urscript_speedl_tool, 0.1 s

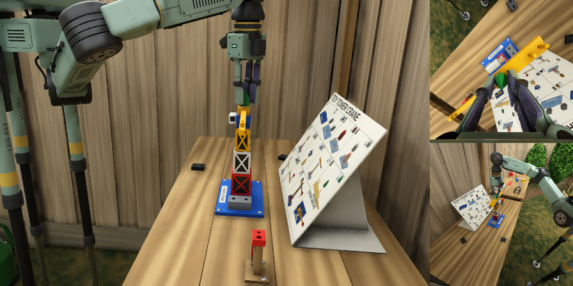R 76 151 837, 0 100 0, 74 0 67, 26. Base. Camera 1173, 0 31 95, 100 -1 0

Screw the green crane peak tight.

speedl(in_tool([0.000, 0.000, 0.000, 0.00, -0.01, 2.16]), a=5)
rq_move(213)
set_base([0.000, 0.000, 0.00])
